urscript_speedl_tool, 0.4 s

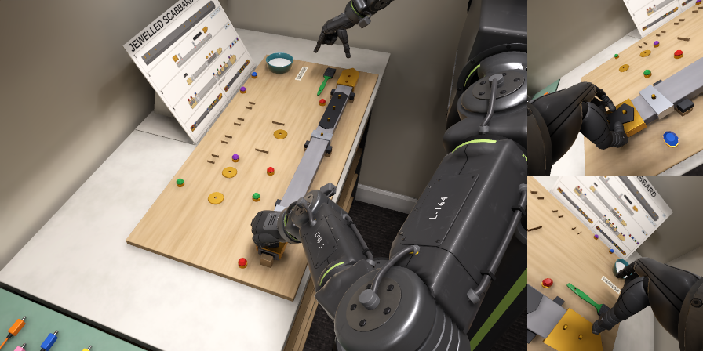R 176 617 1094, -1 100 -1, -93 0 36, 58, tips 13 -10 103, 13 85 105, 5 36 62, -8 34 56, -18 33 50. L 1 692 506, 7 97 22, 93 2 -37, 12, tips 14 -21 90, 15 -55 92, 5 -37 56, -8 -36 49, -18 -34 45. Base. Camera 744, -2 71 70, 100 3 0

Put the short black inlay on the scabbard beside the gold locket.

speedl(in_tool([0.144, 0.033, 0.008, 0.00, 0.11, 0.01]), a=5) # right
rq_move(149) # right
set_thumb([0.000, 0.039, -0.029]) # right
set_index([-0.001, -0.035, -0.023]) # right
set_middle([0.000, 0.000, 0.000]) # right
set_ring([0.000, 0.000, 0.000]) # right
set_little([0.000, 0.000, 0.000]) # right
speedl(in_tool([0.000, 0.001, 0.004, 0.00, 0.00, 0.00]), a=5) # left
rq_move(207) # left
set_thumb([0.001, 0.009, 0.003]) # left
set_index([-0.001, -0.014, 0.004]) # left
set_middle([0.000, 0.000, 0.000]) # left
set_ring([0.000, 0.000, 0.000]) # left
set_little([0.000, 0.000, 0.000]) # left
set_base([0.000, 0.000, 0.000])
